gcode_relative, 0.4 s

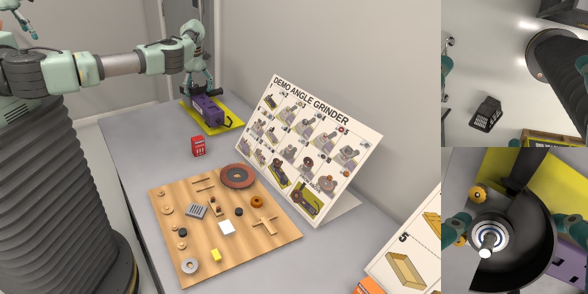R 609 -407 105, 0 0 -100, -69 -72 0, 96, tips 0 -61 146, 47 24 147, -48 26 147. L 392 227 338, 0 0 -100, 0 -100 0, 142, tips 0 82 147, 71 -41 147, -71 -41 147. Base. Camera -439 -868 663, 75 25 -61, 31 -95 0

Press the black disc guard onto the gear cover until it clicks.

T1 G91 G1 X0.0 Y0.0 Z0.0 A0.0 B0.0 C0.0 S117.4
T1 M100 (thumb) 0.0 -7.9 0.0
T1 M100 (index) 10.1 8.0 0.1
T1 M100 (middle) -9.5 6.8 0.1
